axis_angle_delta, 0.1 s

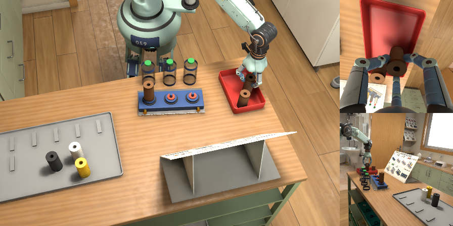R 382 493 92, 0 -1 -100, -1 100 -1, 34, tips 0 -24 145, 22 13 145, -22 13 146. Base. Camera 1392 249 1276, -56 -5 -83, -10 99 1

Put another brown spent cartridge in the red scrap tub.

position: 0.0 0.1 -1.9; rotation: 0.63 -0.13 0.76 0.7; gripper: 1.9; thumb: 0.0 2.2 -1.1; index: -2.6 -1.4 -1.6; middle: 2.7 -1.8 -1.7
base: 0.0 0.0 0.0
